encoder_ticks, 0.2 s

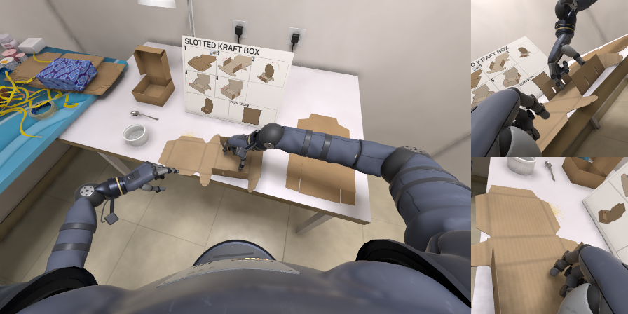R joints 51 36 -79 102 49 -45 35, 479 -24 743, -16 18 -97, 79 61 -1, 47, tips 16 4 124, 15 89 124, 6 44 75, -10 40 66, -21 39 59. L joints -13 28 6 100 99 -63 -76, 413 209 740, 22 -54 -81, -46 67 -58, 48, tips 15 -3 124, 15 -90 125, 6 -44 75, -10 -40 67, -22 -39 60. Torso joints 649. Base. Head -5 58. Camera 118 -5 1345, 52 -4 -85, -8 -100 0
2625,2461,1147,3205,2606,1531,2447,47,16,4,124,15,89,124,6,44,75,-10,40,66,-21,39,59,1904,2364,2115,3185,3176,1328,1186,48,15,-3,124,15,-90,125,6,-44,75,-10,-40,67,-22,-39,60,649,0,0,2048,1996,2712

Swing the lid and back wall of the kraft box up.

2612,2451,1132,3181,2574,1553,2472,48,15,4,124,15,90,124,6,44,75,-10,40,66,-21,39,59,1865,2315,2168,3138,3240,1339,1124,48,15,-3,124,15,-90,125,6,-44,75,-10,-39,66,-21,-39,60,648,0,0,2048,1997,2711
